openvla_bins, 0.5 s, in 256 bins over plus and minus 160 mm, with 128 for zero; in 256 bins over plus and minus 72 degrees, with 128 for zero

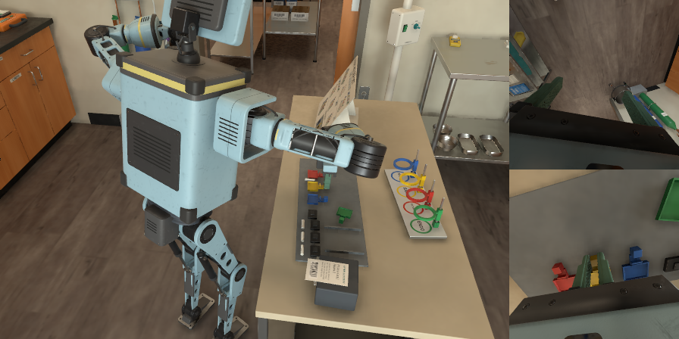R 266 53 1524, 1 81 59, -11 59 -80, 13. L -330 -422 1796, -11 66 75, -81 -50 32, 110. Base. Camera 992, -1 -80 -60

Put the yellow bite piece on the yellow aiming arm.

128 119 121 128 128 128 0 128 128 128 128 128 128 255 128 128 128
